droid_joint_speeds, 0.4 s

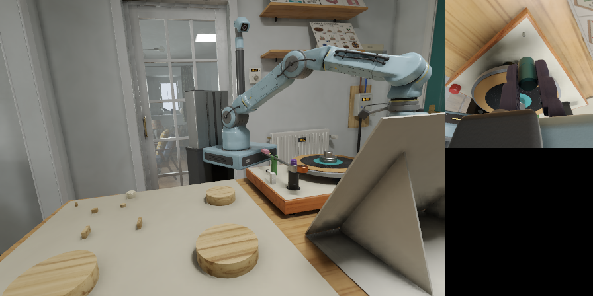R joints 2 56 2 54 -25 82 -56, 736 -13 164, 0 0 -100, 54 -84 0, 19. Torso joints 591. Base. Camera 827 -788 287, -73 65 -19, 67 74 -5

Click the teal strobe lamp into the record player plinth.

[0.01, 0.05, 0.01, 0.07, 0.04, -0.15, 0.06, 1.00, 0.000, 0.000, 0.000, 0.000]
